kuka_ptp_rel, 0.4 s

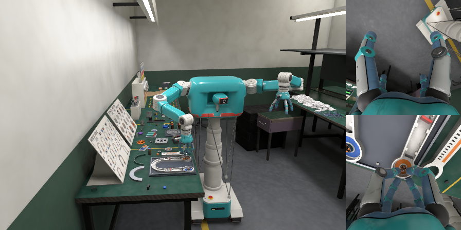R joints 70 51 -72 76 -96 80 61, 543 -292 858, 0 0 -100, -93 38 0, 22, tips 0 -17 123, 17 0 123, 0 18 123, -17 0 123. L joints 64 81 -39 114 -78 106 -40, 394 359 1072, 0 0 -100, 0 -100 0, 126, tips 0 73 123, 73 0 123, 0 -73 123, -73 0 123. Torso joints 441. Base. Camera 1867 -412 1516, -95 3 -30, 4 100 -2

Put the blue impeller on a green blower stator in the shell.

R: PTP_REL {A1 0.42, A2 0.34, A3 0.22, A4 0.38, A5 0.31, A6 0.55, A7 0.11}
R: GRIP(22.6)
